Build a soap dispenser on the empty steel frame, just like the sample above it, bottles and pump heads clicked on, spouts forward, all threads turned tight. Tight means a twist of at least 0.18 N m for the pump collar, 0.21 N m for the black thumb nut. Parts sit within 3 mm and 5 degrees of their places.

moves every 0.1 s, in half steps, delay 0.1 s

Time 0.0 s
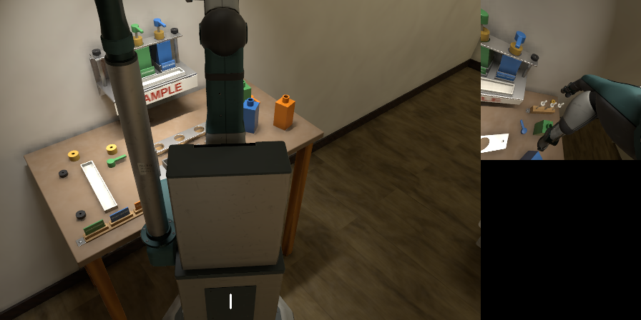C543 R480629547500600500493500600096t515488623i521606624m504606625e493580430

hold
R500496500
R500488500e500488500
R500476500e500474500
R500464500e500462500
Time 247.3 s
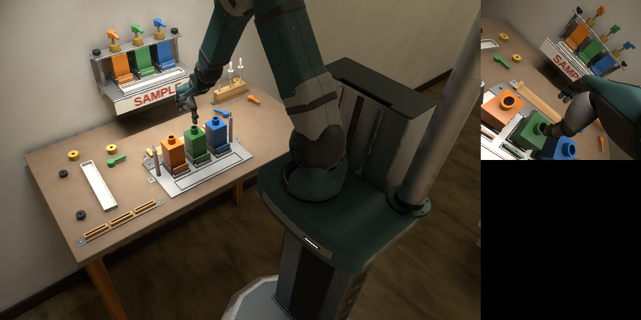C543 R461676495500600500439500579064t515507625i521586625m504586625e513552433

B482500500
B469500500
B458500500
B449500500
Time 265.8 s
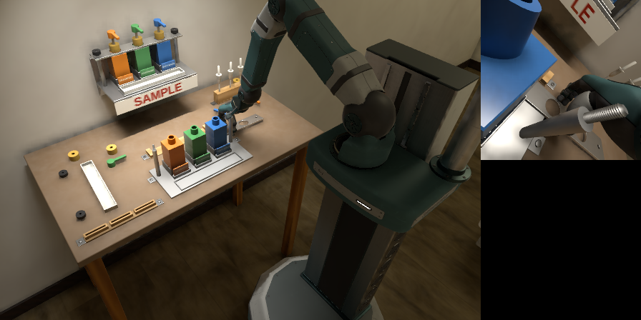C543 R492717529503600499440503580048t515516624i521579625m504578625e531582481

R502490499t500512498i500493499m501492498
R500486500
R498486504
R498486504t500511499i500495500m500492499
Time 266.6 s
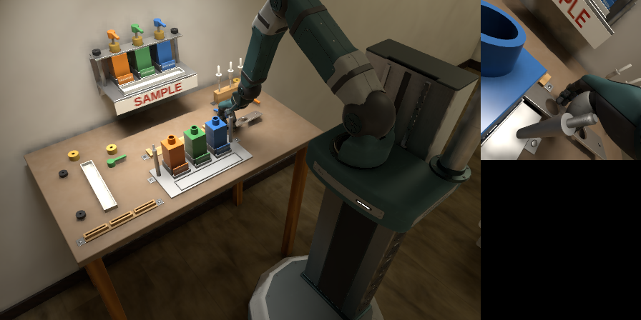C543 R492713529503600498440504580039t516520624i521570624m504578627e532579480

Rt500516497i500496499m500486496
hold
Rt500517496i500496499m501484495
Rt501519496i500496500m501483496
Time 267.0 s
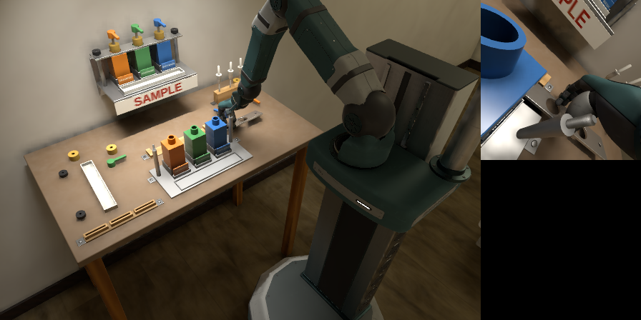C543 R492713529503600498440504580035t516522624i521564623m503579627e532579480

hold
Rt501521495i500497499m501481495
Rt501521495i500496499m501478494
hold
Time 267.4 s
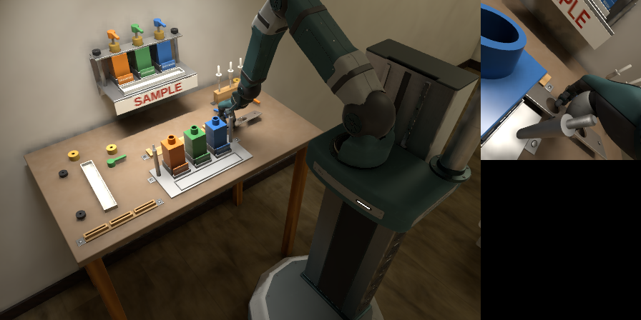C543 R492713529503600498440504580031t516524624i521560623m504580628e532579480

Rt501522494i500497499m500476493
R504498502t501523493i500497499m500475492
R504498502500502500500
hold
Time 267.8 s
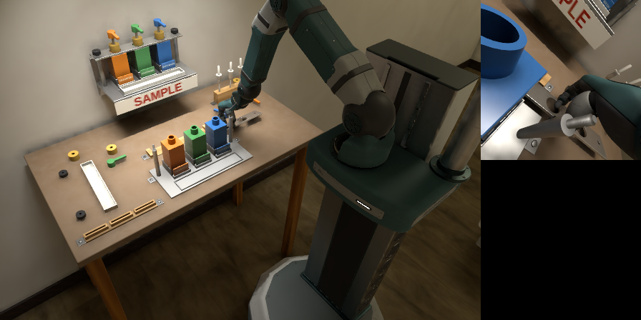C543 R492713529504600498440504580029t515525624i521556622m504581628e532579479

hold
R510500501503500501500
R517502501
R518504503506502501500
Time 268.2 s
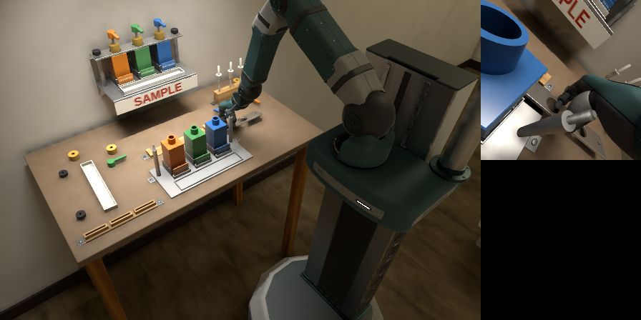C543 R493713528503600499440503580028t516525624i521555621m504581628e532579480

R517506501
R512506500504502502500
R507504500504502502500
R506502501504500502500
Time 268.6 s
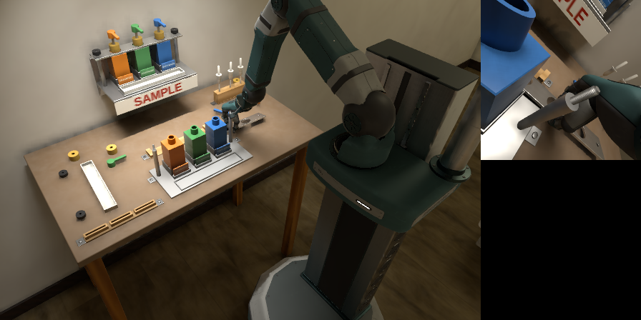C543 R495714528502600502440500580028t516525624i521555621m503581628e533579480

R506502501506500501500
R504504502
R504504502504502502500t500521494m501474491
R504502502504502502500
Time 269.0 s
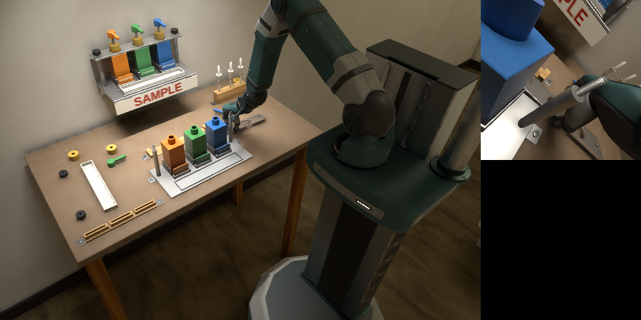C543 R496715528500600504440497580028t516525624i521555621m503581628e532580481

R506502501504500502500
hold
hold
hold
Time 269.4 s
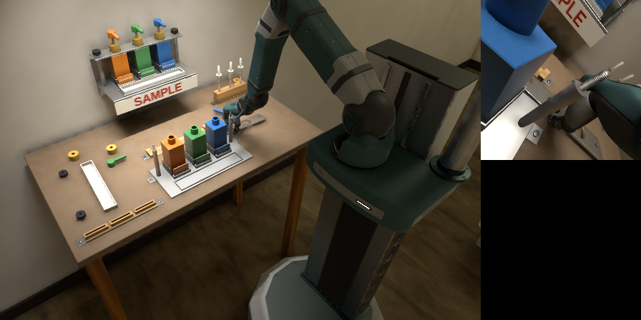C543 R496716528499600507440494580028t516525624i521555621m503581628e532581481

hold
R503502501t500511498m501486497
Rt500499500m500499500
Rt500498500i500502500m500502500
Rt500496500i500505501m500505500
Rt500490500i500516503m500510499
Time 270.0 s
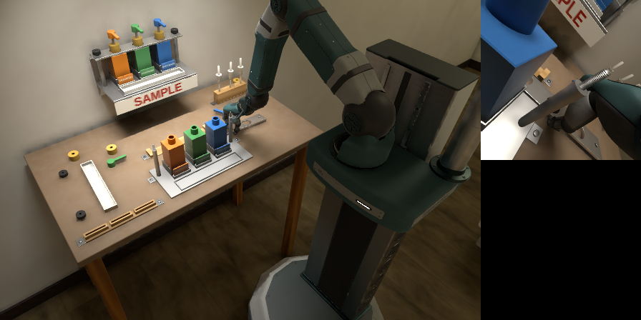C543 R496716528499600507440494580031t516523624i521556621m504581628e532581481

Rt499489500i500520503m500509497
Ri500518502m500502497
Ri500511501m501494498
Rt500499500i500507501m501493500
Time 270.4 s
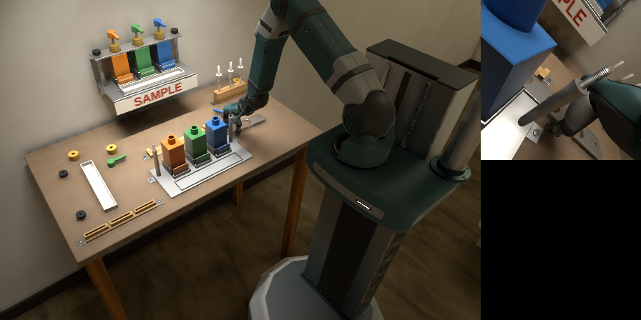C543 R496716528499600507440494580055t515512624i521576624m504589625e532581482

Ri500506501
Ri501506501
Rm500498500
R501498502i500502500
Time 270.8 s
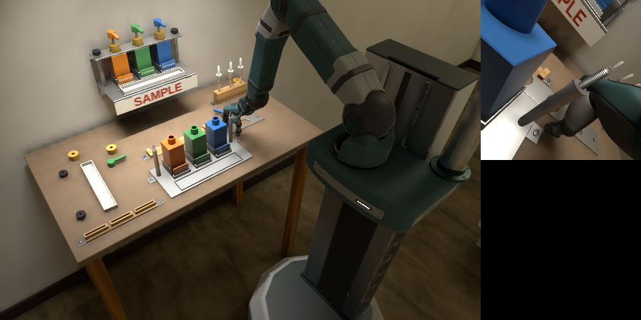C543 R496716528499600507440494580056t515512624i521583626m504583626e532581481

R500490500i500499500
R500486500
R500486500i500498500
R500490500
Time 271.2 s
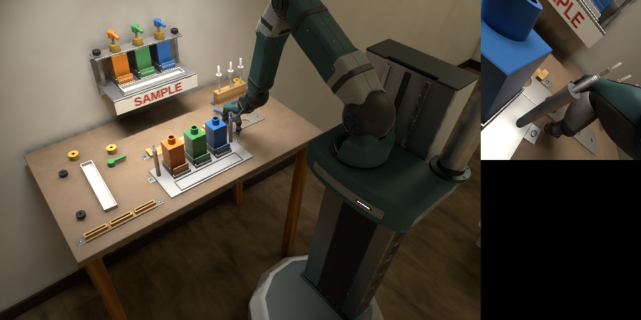C543 R496714528499600507440494580055t515512624i521583626m504581626e533580481

hold
hold
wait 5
R498500494493500497500t500512500i500488500m500488500
R496498490488500493500
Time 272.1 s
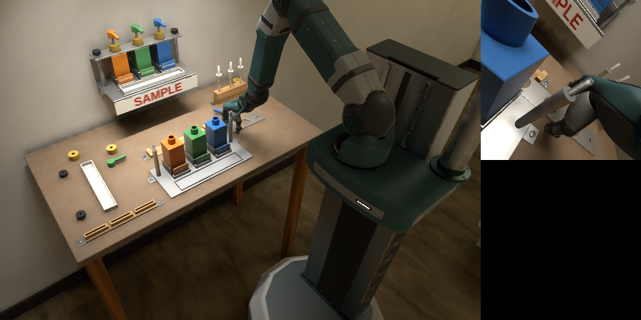C543 R496713528499600507440494580055t515512624i521582626m504581626e533579480

R496496490486502493500t500511500i500488500m500488500
R497498492486502493500t500503500
R497498492487502494500t500502500
R496498490488502493500t500503500
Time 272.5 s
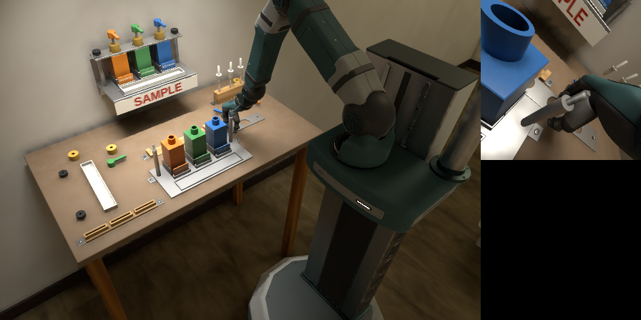C543 R496713526504600497441505580029t515524624i521568626m504568626e533577479

R496498493490500495500t500505499i500495499m500498499
R497498495492500495500t500502500i500500499m499500500
Ri500501500
Rm500501500
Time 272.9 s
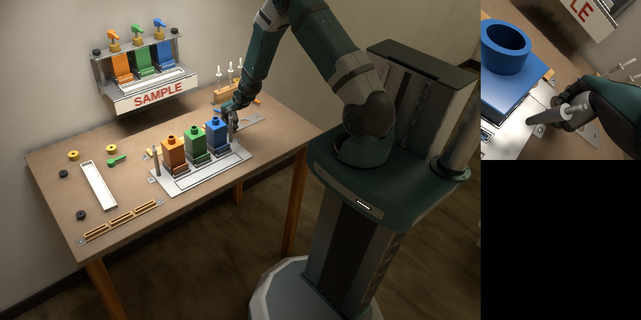C543 R495712524508599489442513580023t515527624i521565625m504566625e533577478

hold
hold
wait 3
R501504502504500502500
R499506503509500506500
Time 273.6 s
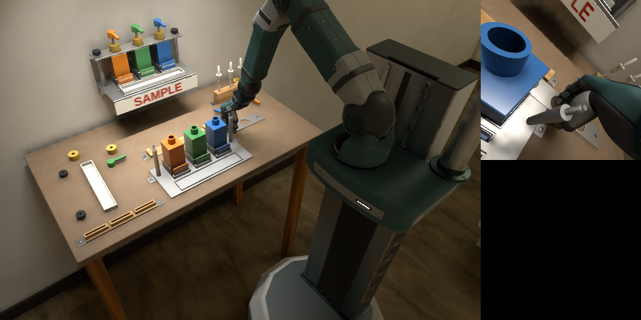C543 R495712524508599489442513580026t515526624i521567626m504567625e533577478

R499506503510500508500
R499508503510500508500
R499512503509500506500
R499514503506500506500
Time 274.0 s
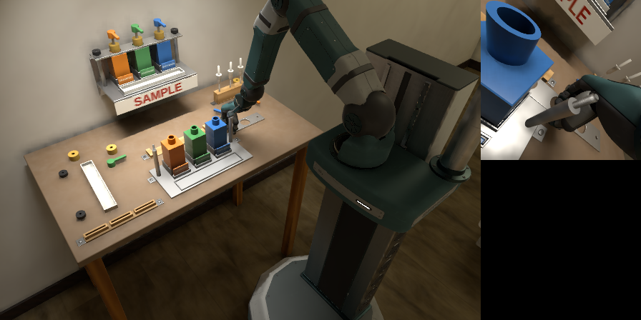C543 R495714525503600497441504581026t515526624i521567626m504567625e532578479

R500514500
R500514500
R500508500
R500504500500500500500
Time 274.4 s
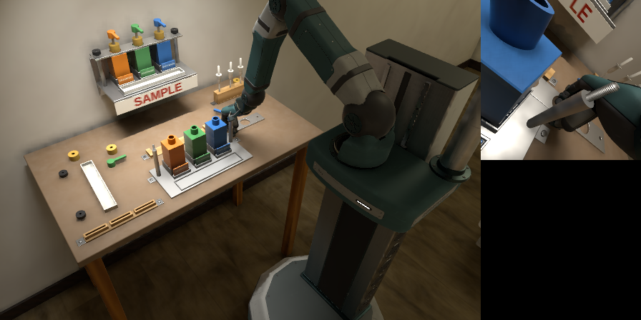C543 R495717526501600499442502581026t515526624i521567625m504567625e531581481

R502504499
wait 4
R508504505
R515502509499502498500
R520502513499504498500
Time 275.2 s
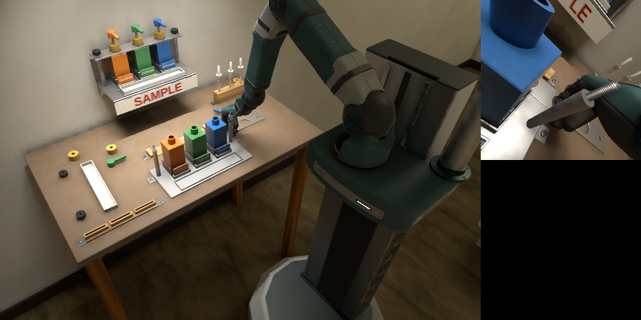C543 R495717526501600499442501581026t515526624i521566625m504567625e532581481

R522502517i499501500
R522502517501504497500
R522500517
R518490513
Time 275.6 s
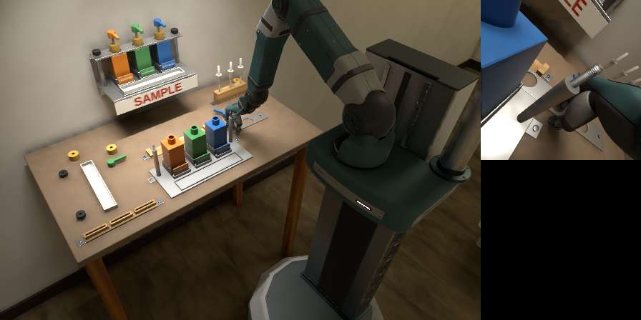C543 R499717529502600499444502583026t515526624i521567625m504567625e534581482

R509478511i500501500
R497472514502498499500
R489476519504496500500i501500500
R486484519504494500500
